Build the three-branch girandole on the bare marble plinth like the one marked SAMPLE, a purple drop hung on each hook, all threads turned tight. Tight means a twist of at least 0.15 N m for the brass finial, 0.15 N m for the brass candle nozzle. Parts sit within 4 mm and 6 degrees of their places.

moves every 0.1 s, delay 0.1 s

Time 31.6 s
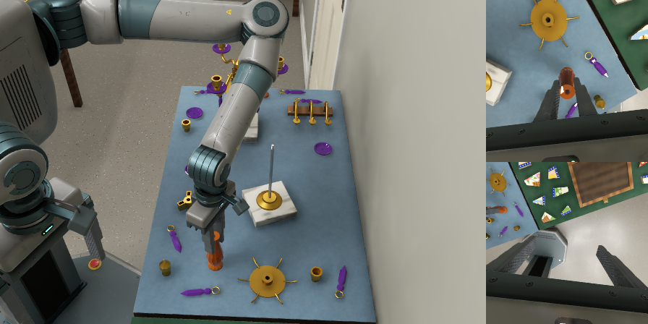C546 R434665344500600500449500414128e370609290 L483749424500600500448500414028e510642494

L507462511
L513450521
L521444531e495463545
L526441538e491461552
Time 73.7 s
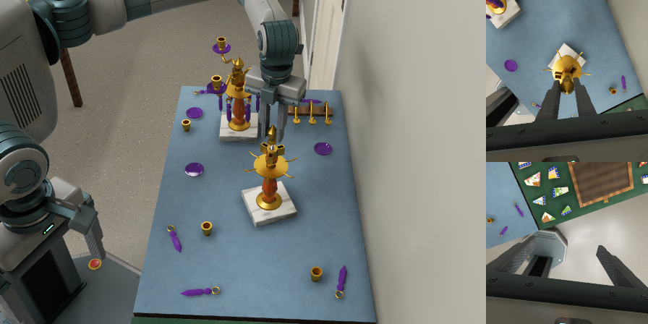C546 R434665345500600500449500414128e370609290 L518705471500600500589500455027e493640552

L499509500
L499508500
hold
L498502500
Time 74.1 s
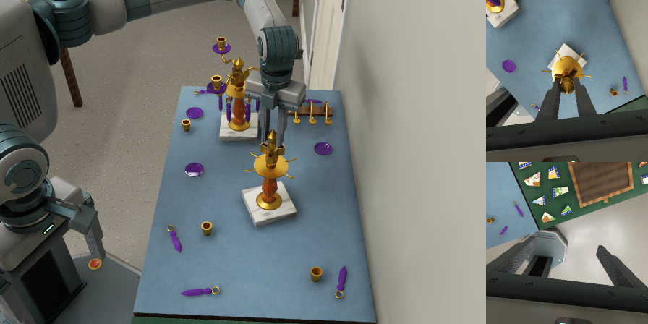C546 R434665345500600500449500414128e370609290 L518708471500600500590500456027e493641552

L498500500
hold
hold
L498499501500523499500
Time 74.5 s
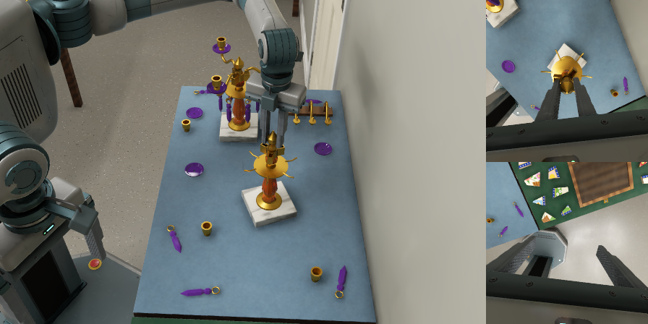C546 R434665344500600500449500414128e370609290 L518709471500600500590500456027e493642552

L498499501500546499500
L498499501500564499500e501499498
L498499501500571500500
L498499501500573500500
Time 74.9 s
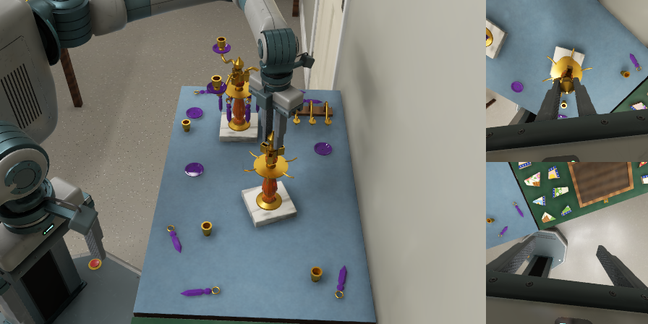C546 R434665344500600500449500414128e370609290 L518709471500600500558500419027e493642552

L498499501500574500500
L498499501500574500500e501499499
L498499501500574499500
L498499501500574499500
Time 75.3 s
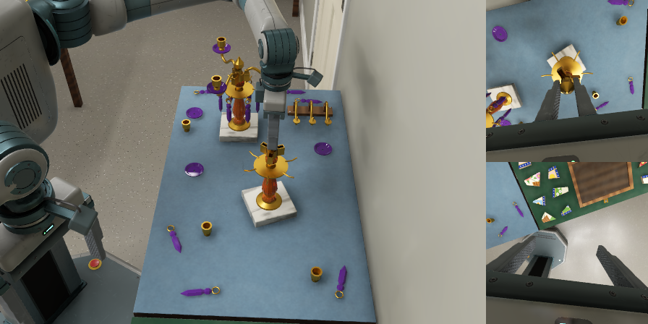C546 R434665344500600500449500414128e370609290 L518709471500600500479500402027e493642552

L498499502500574499500
L498499502501573500500e502498497
L498499502501573500500
L498499502501574499500
